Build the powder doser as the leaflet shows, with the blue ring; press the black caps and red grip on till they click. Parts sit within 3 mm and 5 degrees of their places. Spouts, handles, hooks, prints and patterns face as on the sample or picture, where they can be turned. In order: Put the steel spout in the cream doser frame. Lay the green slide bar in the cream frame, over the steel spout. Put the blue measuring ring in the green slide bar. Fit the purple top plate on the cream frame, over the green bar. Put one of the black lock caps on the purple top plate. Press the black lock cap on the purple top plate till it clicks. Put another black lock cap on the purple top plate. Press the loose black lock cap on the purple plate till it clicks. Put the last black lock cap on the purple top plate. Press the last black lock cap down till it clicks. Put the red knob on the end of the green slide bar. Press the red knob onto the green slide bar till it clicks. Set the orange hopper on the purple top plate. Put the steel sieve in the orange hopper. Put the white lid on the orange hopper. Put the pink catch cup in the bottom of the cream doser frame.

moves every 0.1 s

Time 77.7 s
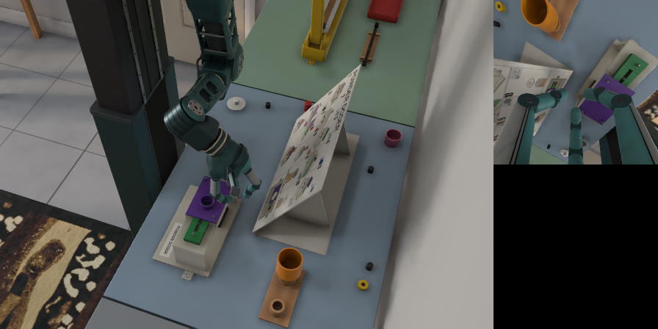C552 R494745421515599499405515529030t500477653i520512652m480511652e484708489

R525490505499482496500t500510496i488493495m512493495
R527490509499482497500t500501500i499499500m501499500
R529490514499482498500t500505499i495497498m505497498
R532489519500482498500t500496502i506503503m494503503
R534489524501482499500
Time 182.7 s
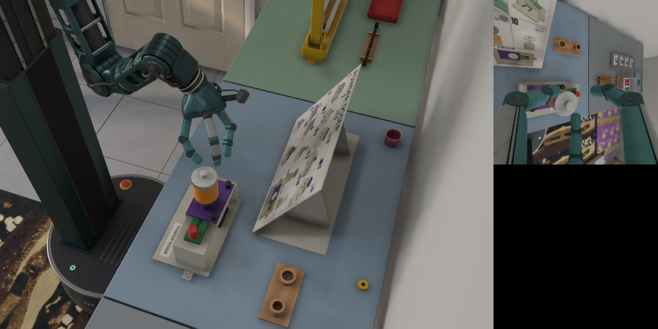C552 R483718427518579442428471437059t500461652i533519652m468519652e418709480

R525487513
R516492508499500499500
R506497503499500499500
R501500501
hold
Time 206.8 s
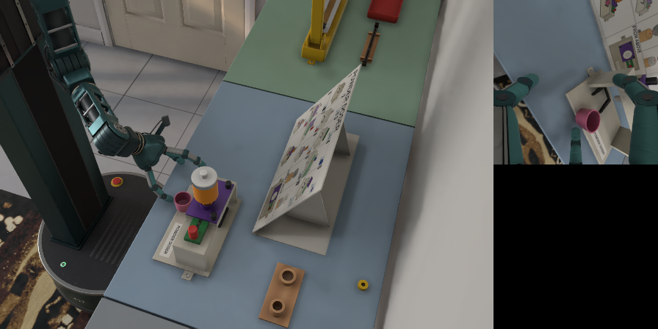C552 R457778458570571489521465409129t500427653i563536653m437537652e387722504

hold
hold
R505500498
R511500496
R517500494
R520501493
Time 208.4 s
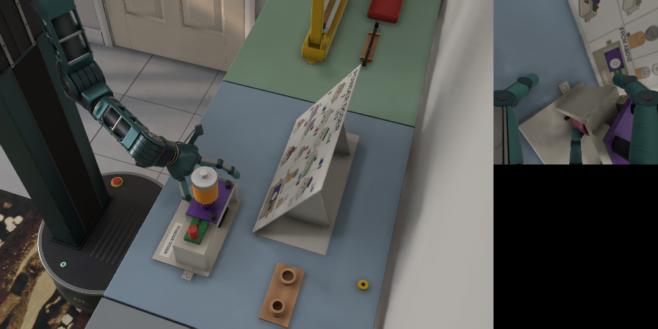C552 R479777450570571489521465409129t500427653i563536653m437537652e398722489

R500500500
hold
hold
hold
R495502501
R488501504
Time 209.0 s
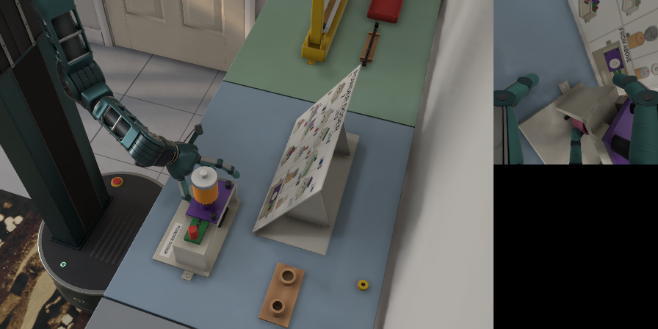C552 R478777450570571489521465409129t500427653i563536653m437537652e398722489

R478499508
R471497510
R470492510
R474486509
R480484507
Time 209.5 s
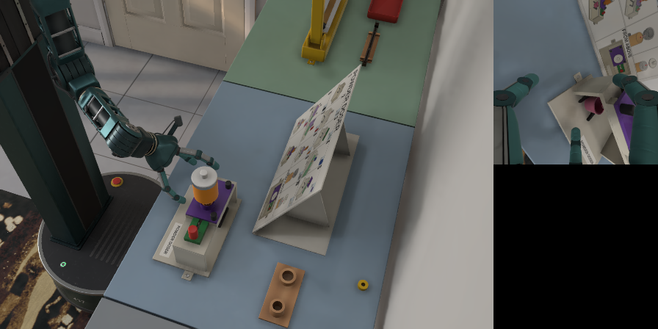C552 R466774455570571489521465409129t500427653i563536653m437537652e390722499

R485484505
R490486504
R494488503
R496492502
R498496500
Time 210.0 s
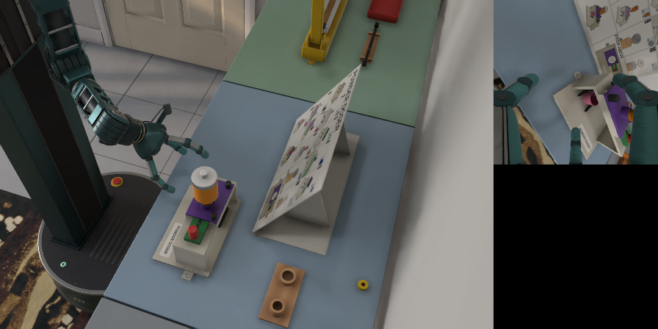C552 R459765457570571489521465409129t500427653i563536653m437537652e387722503

R499499499
R500500499
hold
hold
hold
R504508499
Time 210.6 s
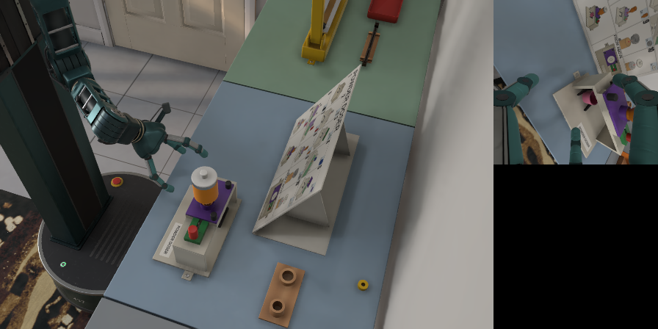C552 R459765457570571489521465409129t500427653i563536653m437537652e387722503

R508516497
R515523495
R521526493
R524522492
R524515492
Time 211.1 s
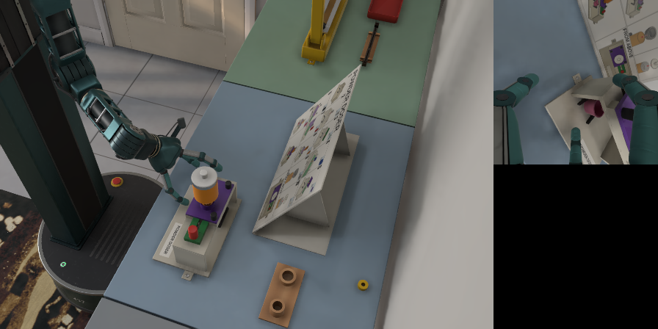C552 R469776454570571489521465409129t500427653i563536653m437537652e391722497

R523508493
R521504494
R516502495
R511501496
R508500497
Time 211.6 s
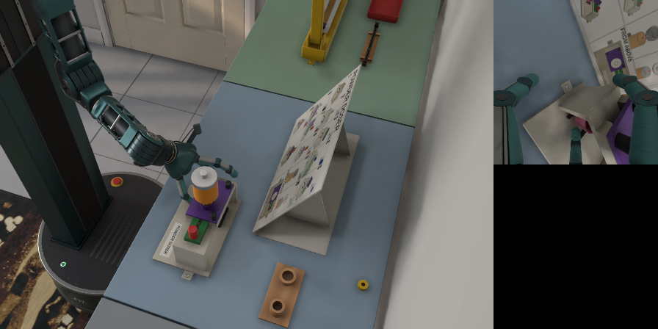C552 R478777451570571489521465409129t500427653i563536653m437537652e397722490

R507500498
R504501499
R502501499
hold
hold
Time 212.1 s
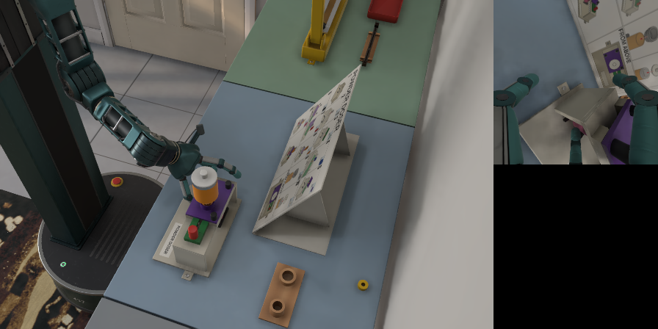C552 R480777450570571489521465409129t500427653i563536653m437537652e399722488

R494501502
R487501504
R478500507
R471497509
R469491510
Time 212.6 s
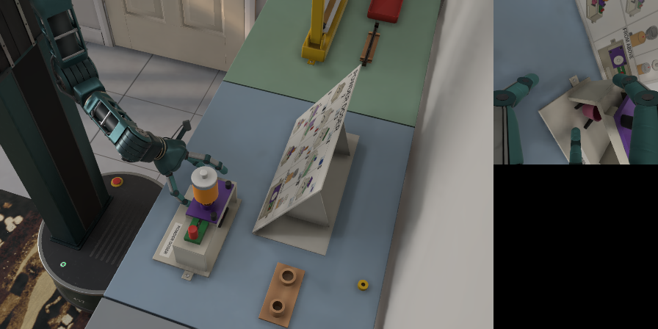C552 R469776453570571489521465409129t500427653i563536653m437537652e393722494

R472487509
R479484507
R485484505
R490486504
R494488503
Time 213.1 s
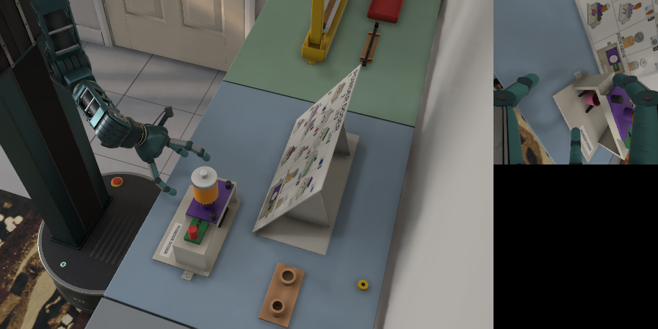C552 R460767457570571489521465409129t500427653i563536653m437537652e388722502

R496492502
R498495500
hold
R500500499
hold
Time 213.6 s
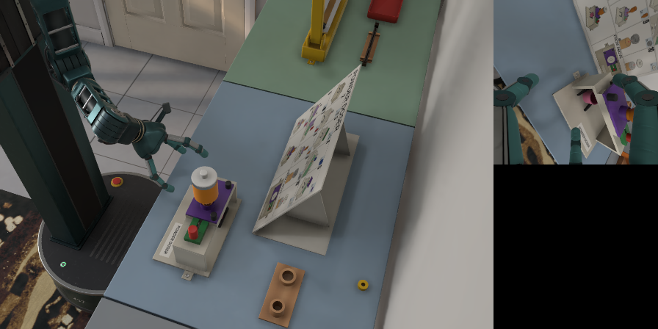C552 R459765457570571489521465409129t500427653i563536653m437537652e387722503

hold
hold
hold
hold
hold
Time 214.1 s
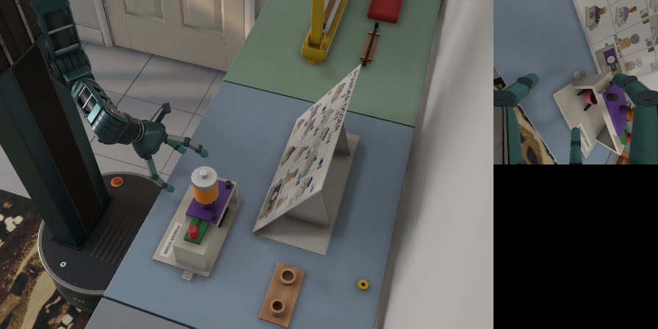C552 R459765457570571489521465409129t500427653i563536653m437537652e387722503

done
